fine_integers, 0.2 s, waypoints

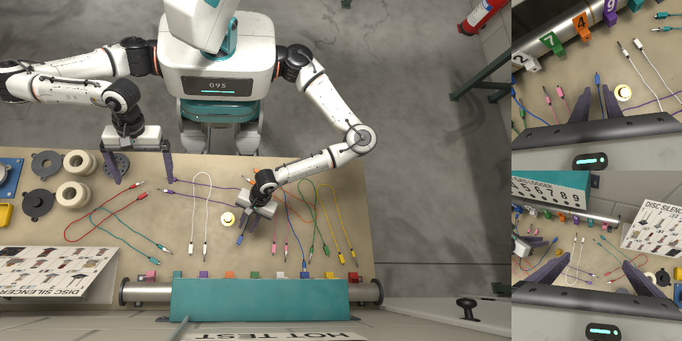R 415 -196 377, 44 1 -90, 2 -100 0, 128. L 508 101 95, 39 -18 -90, -42 -91 0, 29. Base. Camera 671 28 1214, -32 9 -94, 2 100 9
41504,-19648,37743,-30538,-229,-7160,12800,50757,10130,9529,29087,-6399,6522,2922,0,0,0

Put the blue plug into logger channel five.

41506,-19665,37722,-30532,-231,-7158,12800,51391,9487,8529,29052,-6457,6530,2922,25,1,-6
